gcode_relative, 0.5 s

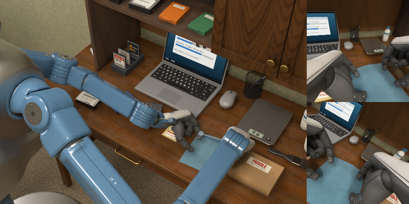R 540 -630 801, -3 18 -98, 100 9 -1, 29, tips 21 31 176, 22 102 178, 9 62 106, -14 57 94, -30 56 85. L 530 -498 801, 4 -56 -83, -100 -9 1, 30, tips 21 -31 177, 22 -102 178, 9 -62 106, -14 -57 94, -30 -56 85. Camera -465 -1047 2204, 56 42 -72, 58 -82 -3

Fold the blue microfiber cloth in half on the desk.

T1 G91 G1 X0.1 Y-0.7 Z-7.5 A0.0 B0.0 C0.0 S30.0
T2 G91 G1 X-0.6 Y-0.2 Z-7.8 A0.0 B0.0 C0.0 S29.3
